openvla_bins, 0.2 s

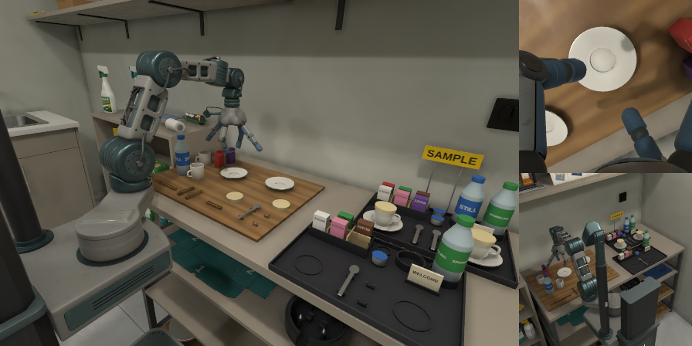R -108 -105 1066, -3 92 39, 50 -32 81, 60, tips 0 -39 158, 124 0 138, 0 39 157, -124 0 138. Base. Camera 1319, 3 -92 -39

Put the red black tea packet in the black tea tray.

107 118 156 127 126 127 95 128 128 128 128 128 128 128 128 128 128 128 128 128 128 128
